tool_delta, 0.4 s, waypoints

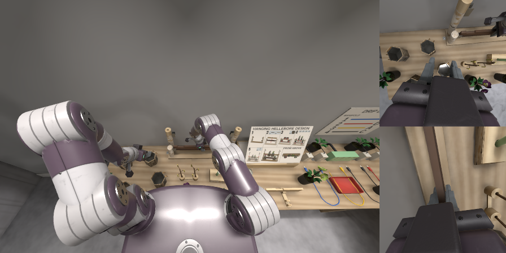R 103 879 474, 30 95 -2, 1 -2 -100, 16. L -250 651 324, 13 87 48, 97 0 -26, 40. Base. Head 0 52. Camera 1804, 0 79 62, 100 0 0

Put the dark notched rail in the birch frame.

R499500502501500500484 L500500500 B500500500
